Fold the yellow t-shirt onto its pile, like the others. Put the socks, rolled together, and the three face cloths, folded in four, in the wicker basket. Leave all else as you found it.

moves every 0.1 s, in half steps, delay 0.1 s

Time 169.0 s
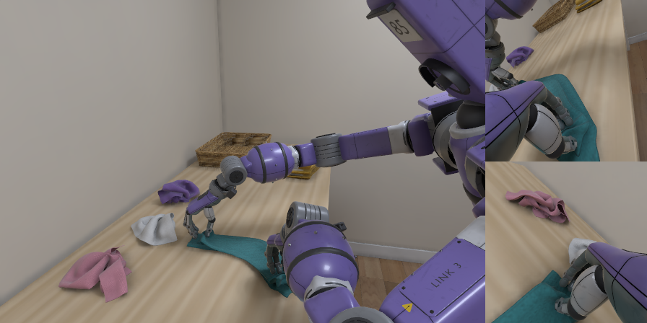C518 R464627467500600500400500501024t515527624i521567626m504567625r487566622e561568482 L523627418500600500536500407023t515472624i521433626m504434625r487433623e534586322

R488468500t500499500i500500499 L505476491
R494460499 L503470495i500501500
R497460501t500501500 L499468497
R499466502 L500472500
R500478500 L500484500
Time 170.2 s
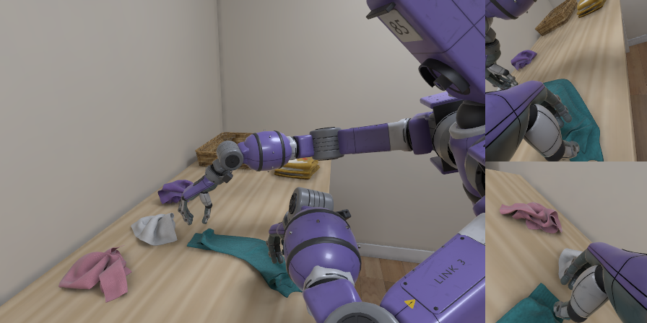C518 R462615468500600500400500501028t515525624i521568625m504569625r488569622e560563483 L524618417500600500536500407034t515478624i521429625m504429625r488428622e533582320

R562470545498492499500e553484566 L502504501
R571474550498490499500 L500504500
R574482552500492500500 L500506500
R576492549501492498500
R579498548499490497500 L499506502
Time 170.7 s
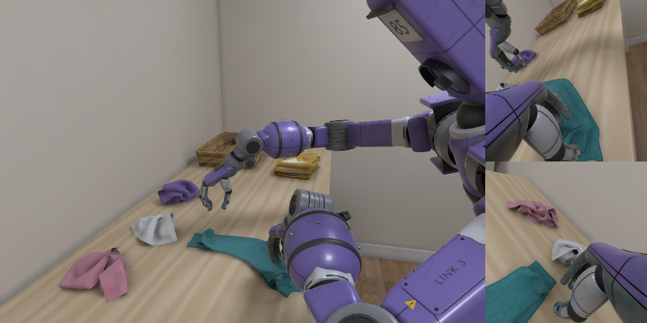C518 R478609479499600501400499495028t515525624i521568625m504569625r488569622e575561499 L524619417500600500536500407040t515481624i521425625m504425625r488425622e533583320

R581500544498490499500 L499506502502500501500
R582502545498490499500 L498508504
R582502542498490499500 L498508504502500501500
R583502541499488497500 L500508504502500501500
R583502541499488497500 L500508504502500501500
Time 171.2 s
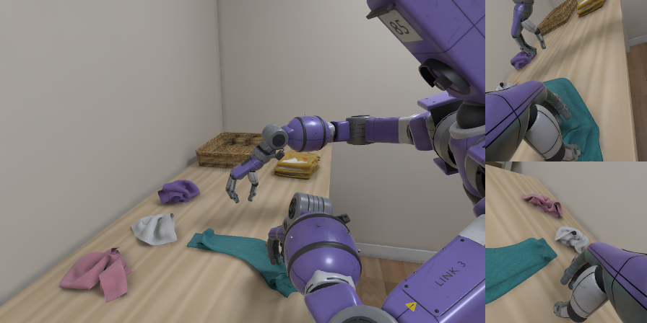C518 R499609491499600500401499486028t515525624i521568625m504569625r488569622e596559510 L523621417500600501536501407040t515481624i521425625m504425625r488425622e533584320

R584502542500490500500 L501510503502500501500
R583504541500490500500 L499510502502500501500
R581504540498490499500 L497512501
R580506541499490497500 L499514502502500501500
R581508544499490497500 L499516502
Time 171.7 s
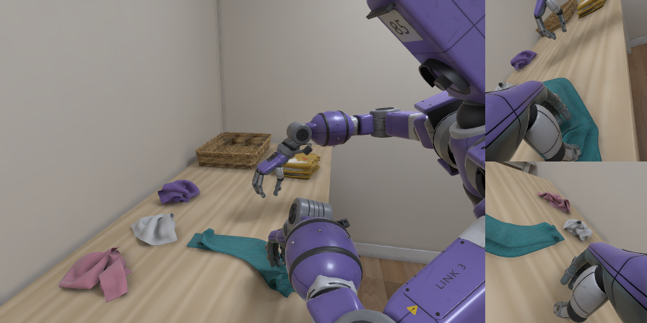C518 R520609502499600500403499477028t515525624i521568625m504569625r488569622e617554515 L523624418499600503536503407040t515481624i521425625m504425625r488425622e534585320

R579512543498490499500 L500520500
R577516542500490500500 L500524500
R562516536500492500500 L500524500
R545514527500494500500 L500518500
R523508512 L500510500
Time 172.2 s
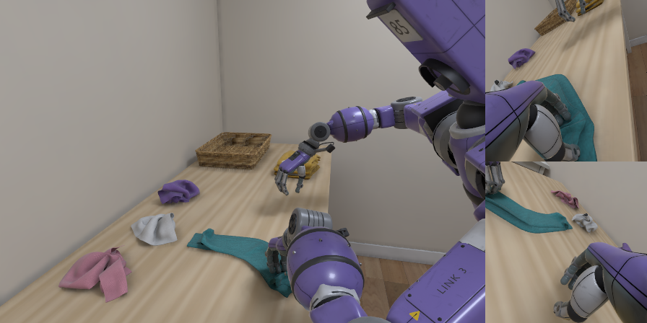C518 R540612512499600501405500468028t515525624i521568625m504569625r488569622e634547515 L523629418499600503536504407040t515481624i521425625m504425625r488425622e536588319

hold
hold
hold
R499500502 L498502504t500497500i500502500m500503500r500503500
L497502505t500495500i500504500m500505500r500505500
L496500507t500495500i500504500m500505500r500505500
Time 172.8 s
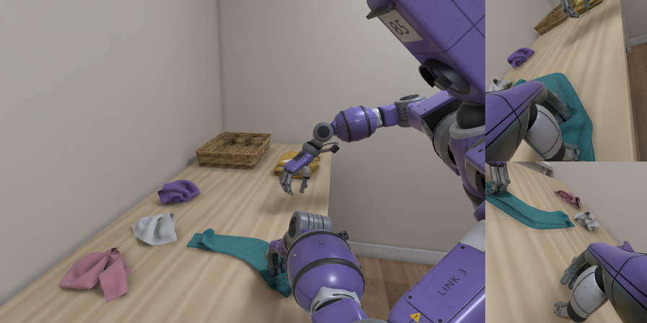C518 R543613514500600500406500467028t515525624i521568625m504569625r488569622e635546515 L523630419499600503536504407039t515481624i521426625m504426625r488425622e536588320

L496500507t500495500i500504500m500505500r500505500e494494506
L496502507t500496500i500504500m500505500r500505500
L497502505t500496500i500504500m500505500r500505500
L499500506t500496500i500504500m500505500r500505500
L498500508t500496500i500504500m500505500r500505500
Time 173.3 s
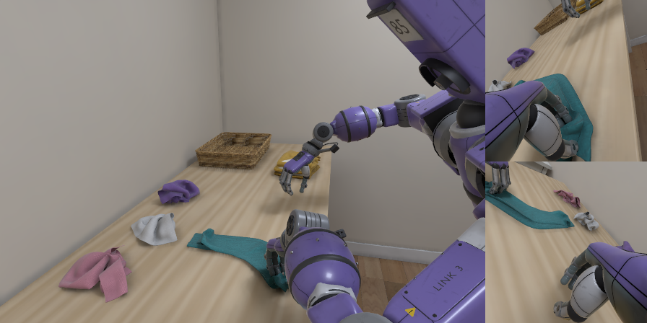C518 R543613514500600500405500467028t515525624i521568625m504569625r488569622e635546515 L522630420499600503536504407025t515474624i521433625m504434625r488433622e535587321

L496500507t500496500i500504500m500505500r500506500
L497500505t500496500i500504500m500505500r500506500
Lt500495500i500504500m500505500r500506500
L499502502t500495500i500504500m500505500r500506500
Lt500495500i500504500m500505500r500506500
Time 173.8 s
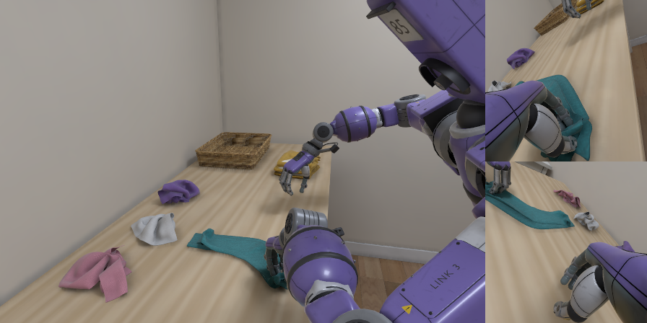C518 R543613514500600500405500467028t515525624i521568625m504569625r488569622e635546515 L522630422499600503536504407013t515469625i521439625m504441625r488442622e535588323

Lt500494500i500504500m500505500r500506500
Lt500494500i500504500m500506500r500506500
Lt500493499i500505500m500506499r500505499
Lt500492499i500506500m500507499
Lt500495499i500506500m500502499
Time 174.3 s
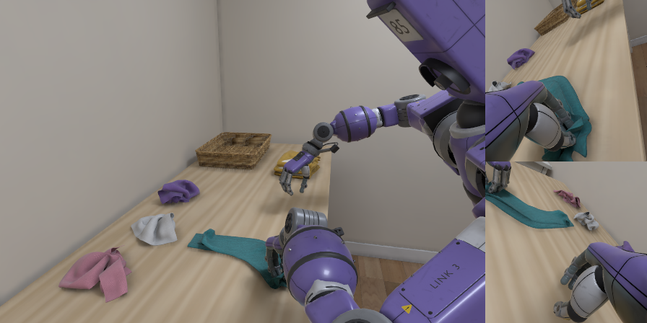C518 R543613514500600500405500467028t515525624i521568625m504569625r488569622e635546515 L522630422499600504536504407004t515464625i521444626m504447626r488451622e535588323

Lt500496499i500508499r500501500
Lt501493498i499505498m500503498
Lt501486496i499507497m500506498
Lt502479493i498510496m501507497
Lt503476491i499513495m501508496
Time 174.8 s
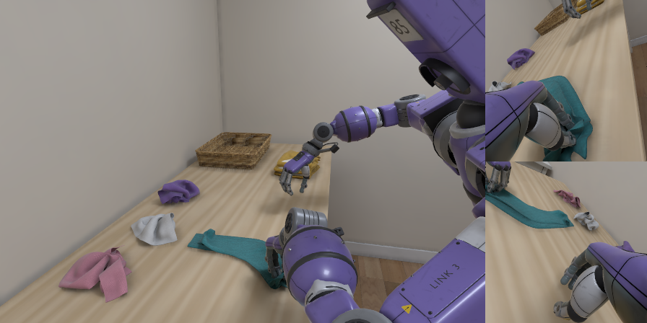C518 R543613514500600500405500467028t515525624i521568625m504569625r488569622e635546515 L522630422499600504536504407002t514465626i521446626m503448626r488453622e535588323

Lm501508496
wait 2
R497502496499498502500 L499496502495500497500i497512495
R495504493498496504500 L498490504489500496500
R494506490497492505500 L498482508483500493500t502477492
R493506487497492505500 L496478511479500493500
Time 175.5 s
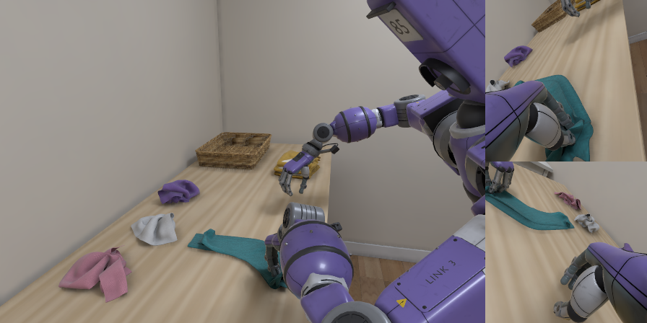C518 R542614513498600500406498465028t515525624i521568625m504569625r488569622e635546515 L521629422501600498536498407001t514463625i521447626m504448626r488453622e534587325

R492504486496492507500 L495478513477500492500
R492504486496492507500 L494482515475500491500
R493506487496492507500 L493486517476500489500
R493506487497492505500 L492488519477500492500
R493504487497492505500 L491490520477500492500
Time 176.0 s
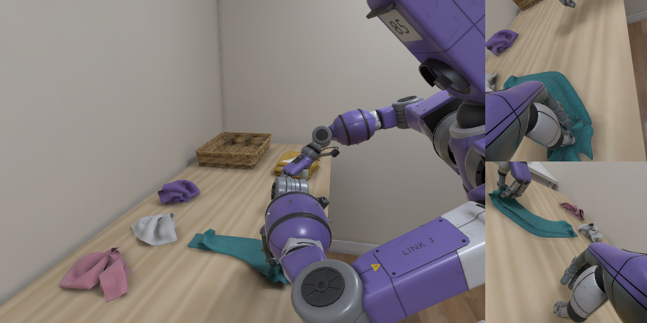C518 R540615510492600496409491459028t515525624i521568625m504569625r488569622e634547515 L520624425509597478535476409000t514463626i520447626m503448626r488453622e528581338

R493504487496492507500 L492492523475500491500
R494504490496494507500 L492496523475500491500
R494504490497494505500 L492498523477500492500
R492504489497492505500 L490504522477500492500
R493504487497492505500 L491510520477500492500
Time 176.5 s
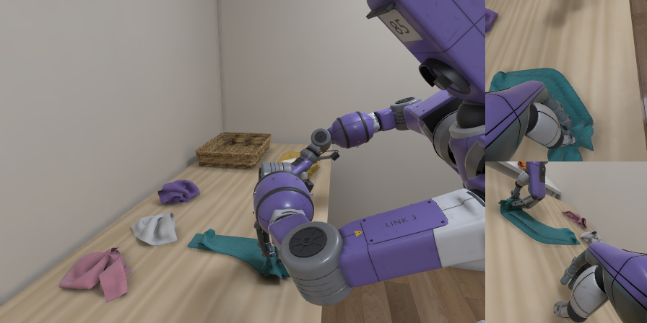C518 R538616506487599493413485453028t515525624i521568625m504569625r488569622e633548515 L518622430517589458532455417000t514463626i520447626m503448626r488453622e525575355

R492504489496492507500 L490514522477500492500
R493504487496492507500 L493518521477500492500
R494504490497494505500 L495516518483500493500e510482556
R495504493 L495514513487500495500e509482542
R497502496499498502500 Le505488523
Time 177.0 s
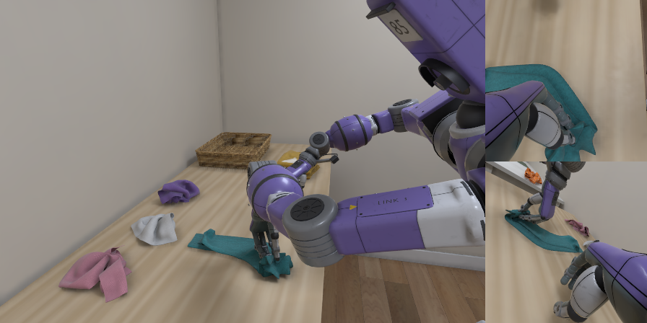C518 R536617503483598489417480448028t515525624i521568625m504569625r488569622e632550515 L517626434523578442528437427000t514463626i520447626m503448626r488453622e528571372

hold
hold
hold
L496502511
L493502521e506488526
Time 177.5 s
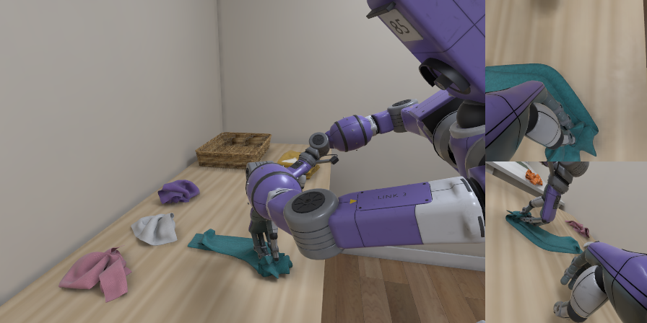C518 R536617503482598489417479448028t515525624i521568625m504569625r488569622e631550515 L516626435523577440528436429000t514463626i520447626m503448626r488453622e529569374

L495500518
hold
hold
hold
hold
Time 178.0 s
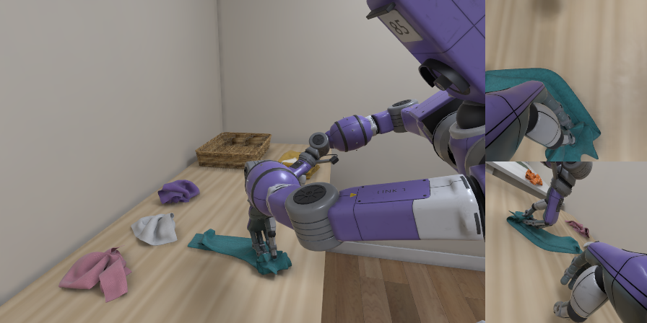C518 R536617503482598489417479448028t515525624i521568625m504569625r488569622e631550515 L515626438523577440528436428000t514463626i520447626m503448626r488453622e530568378

Lt501495497
Lt500504499
Lt500504499
Lt499507500
Lt498508500
Lt498508499
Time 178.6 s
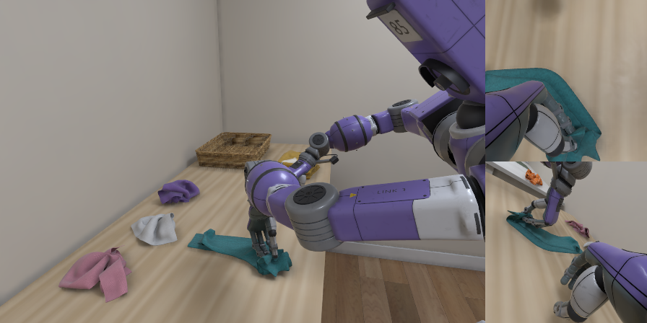C518 R536617503482598489417479448028t515525624i521568625m504569625r488569622e631550515 L515626438523577440528436428003t513472625i520455623m504454623r488453622e530568378

Lt498508499
hold
Lt500503500
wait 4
L497500505502500501500
L495498513505500503500e497488501
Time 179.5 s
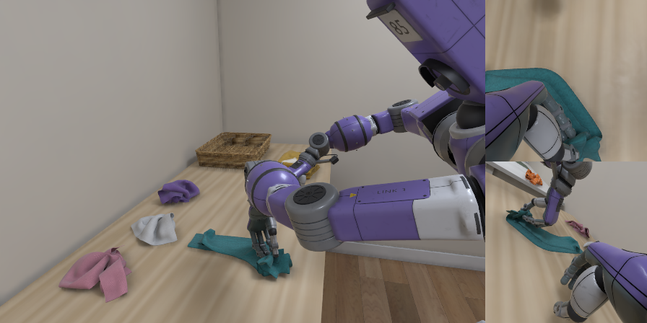C518 R536617503482598489417479448028t515525624i521568625m504569625r488569622e631550515 L515626438523577440528436428010t512483625i520459621m504456622r488453622e530568378

L491492520511500504500e494482499
L489488524517500507500e491486491
L490480522519500508500e489488483
L493474517519500506500e484486475
L498468508519500506500e481486464
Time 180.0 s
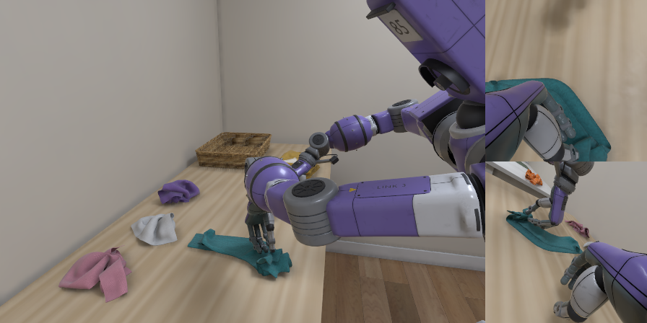C518 R536617503482598489417479448028t515525624i521568625m504569625r488569622e631550515 L513624443520584449531445422010t512483625i520459621m504456622r488453622e528565377

L501466498517500507500
L504466493515500506500
L503466490515500506500
L503474490511500504500
L502482492506500501500
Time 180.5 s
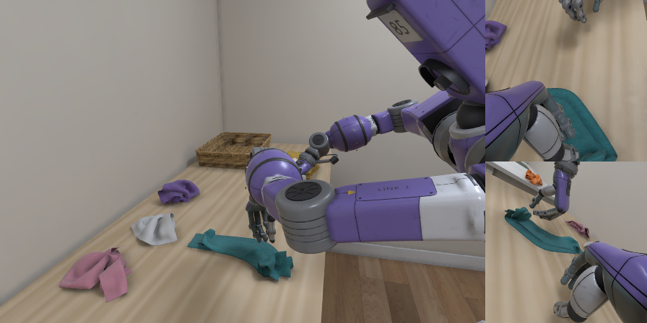C518 R536617503482598489417479448028t515525624i521568625m504569625r488569622e631550515 L513616443514592462533460415010t512483625i520459621m504456622r488453622e524562367

L502490496
hold
L500500500500500500500
hold
hold
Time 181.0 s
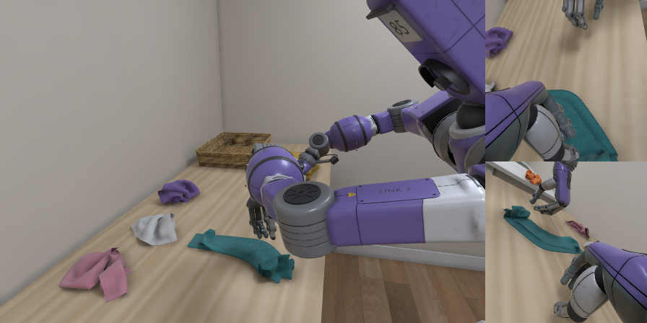C518 R536617503482598489417479448028t515525624i521568625m504569625r488569622e631550515 L514613442514593465534462414010t512483625i520459621m504456622r488453622e523561364

hold
hold
hold
hold
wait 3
L503500490502500501500t503486500i501479504m500487502r499481502
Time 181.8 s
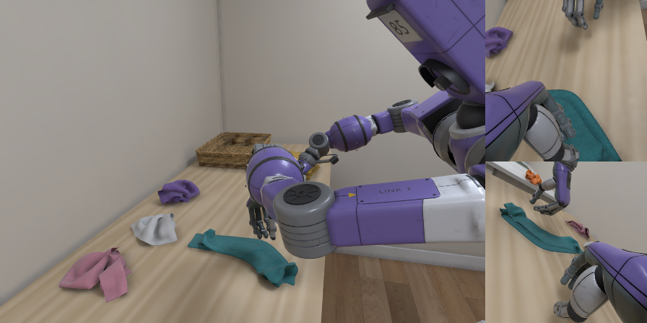C518 R536617503482598489417479448028t515525624i521568625m504569625r488569622e631550515 L514613442514593465534462414010t512483625i520459621m504456622r488453622e523562364

L509500480505500503500t503492500i501473505m500480503r499479501
L511500467508500502500t503500499i501472503m500477502r500480500
L515500460510500503500t501510499i500479500m500480501r501484499
L515500456511500504500m500484501r501488499
L518500455515500506500i500494500m500490500
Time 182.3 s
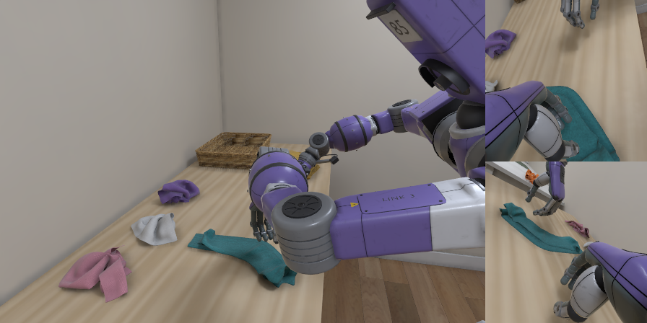C518 R536617503482598489417479448028t515525624i521568625m504569625r488569622e631550515 L516613437511595470534468412034t515479624i521428625m504432625r487429622e521563355

L516500454518500505500e500508425
L519502453518500505500
L519504453521500507500
L517506457525500509500
L513518464526500510500
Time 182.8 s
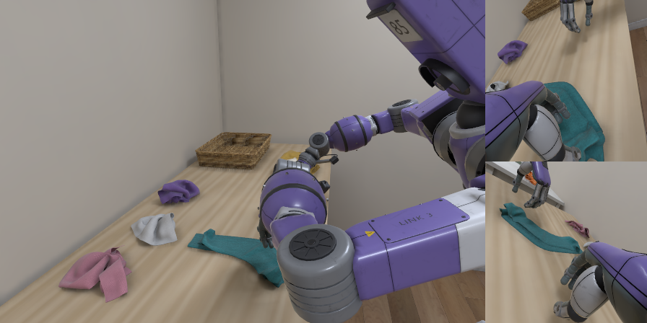C518 R536617503482598489417479448028t515525624i521568625m504569625r488569622e631550515 L520614425505599486536485408047t514484624i521422625m504422625r488421622e522567335

L510530474525500509500
L508540481519500506500
L506544489513500505500
L503546495
L501546498502500501500
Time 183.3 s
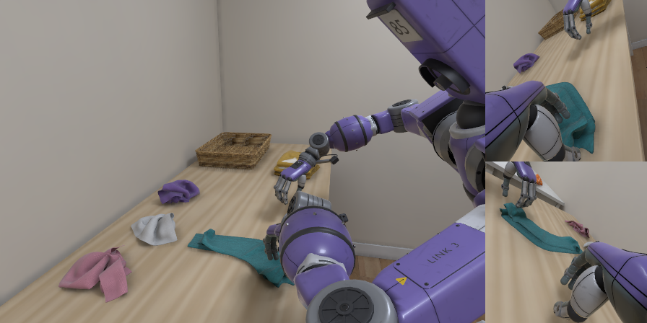C518 R536617503482598489417479448028t515525624i521568625m504569625r488569622e631550515 L522621420498600505536506407048t514484624i521422625m504422625r488421622e529575319

L499536502
L500528500
L498514499
hold
hold
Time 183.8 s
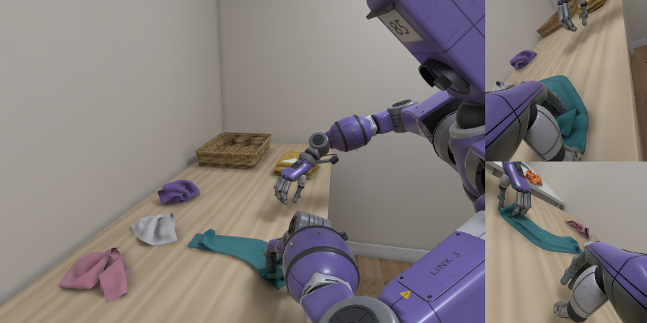C518 R536617503482598489417479448028t515525624i521568625m504569625r488569622e631550515 L522630419497600506536507407048t514484624i521422625m504422625r488421622e532580319

hold
hold
L500500504t501495500i500505500m500504500r500505500
L498500508
L495500509t500495500i500505500m500504500r500505500
L496500507498500499500t500496500i500505500m500504500r500505500
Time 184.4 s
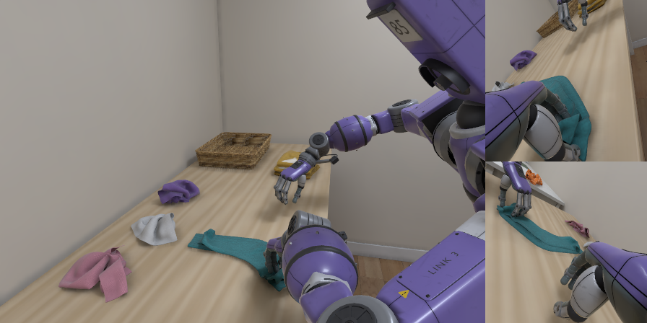C518 R536617503482598489417479448028t515525624i521568625m504569625r488569622e631550515 L522630420497600506536507407040t515480624i521426625m504425625r488426622e531580319

L498500508i500505500m500504501r500505500
L497500510498500499500t500497501i500505500m500504501r500505500
L497498510t500497500i500505500m500504500r500505500
L496498507498500499500t500496500i500505500m500505500r500505500
L496500507t500495500i500505500m500505500r500505500e492492510
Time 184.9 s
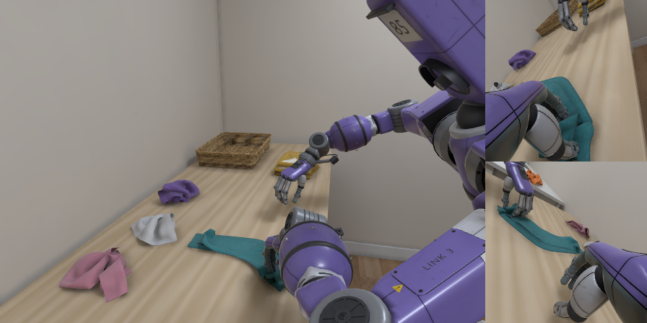C518 R536617503482598489417479448028t515525624i521568625m504569625r488569622e631550515 L521629423498600505536505407028t515476624i521434626m504432625r488433622e530580322

L497500510498500499500i500506500m500505500r500505500
L497500510t500496500i500506500m500505500r500505500
L496500507t500495500i500506500m500505500r500505500
Lt500495500i500506500m500505500r500505500
Lt500495500i500506500m500505500r500505500
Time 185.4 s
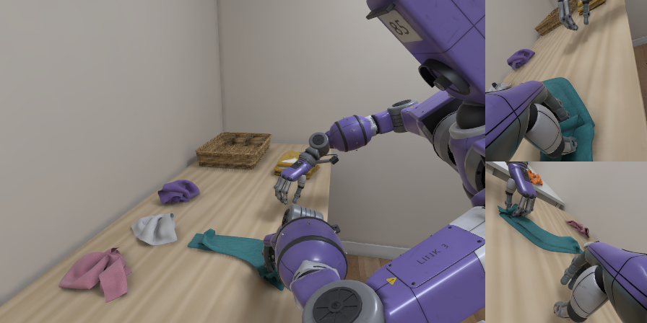C518 R536617503482598489417479448028t515525624i521568625m504569625r488569622e631550515 L520629425499600504536504407013t515469625i521442626m504440625r488441622e529579325

Lt500495500i500506500m500505500r500505500
L500500500t500494500i500507499m500505500r500505500
Lt500494500i500507498m500505500r500505500
Lt500493499m500505500r500505500
Lt500496499m500506500r500505500
